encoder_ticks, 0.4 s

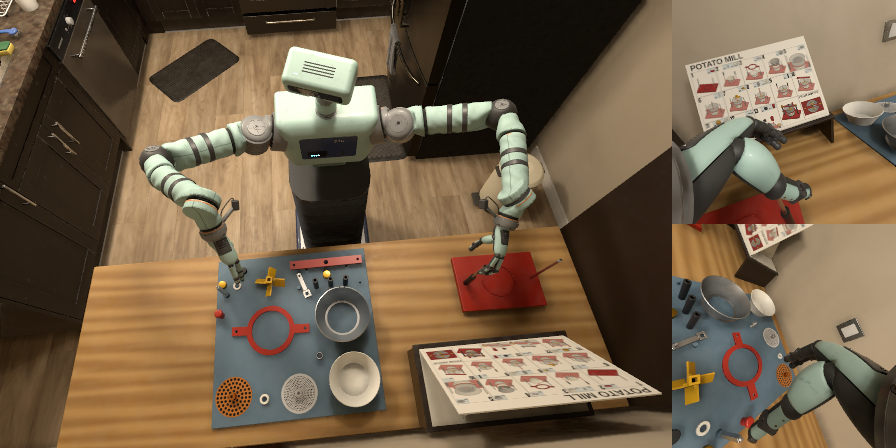R joints 89 88 -52 108 119 -92 45, 508 -289 286, 3 -14 -99, 91 42 -4, 81, tips 13 -10 103, 18 89 104, 3 90 105. L joints 70 104 -58 98 133 -46 36, 538 393 243, 14 -52 -84, -99 -13 -9, 60, tips 13 -5 104, 17 -77 105, 3 -78 105. Torso joints 225. Base. Camera 847 -25 1207, -43 3 -90, 8 100 -1
3065,3045,1456,3278,3399,1005,2562,81,13,-10,103,18,89,104,3,90,105,2845,3236,1383,3165,3556,1526,2456,60,13,-5,104,17,-77,105,3,-78,105,225,0,0,2048

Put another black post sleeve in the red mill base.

3064,3045,1456,3278,3398,1007,2562,81,13,-10,103,18,89,104,3,90,105,2927,3162,1342,3327,3256,1533,2632,34,13,-17,105,17,-64,105,3,-65,105,225,0,0,2048
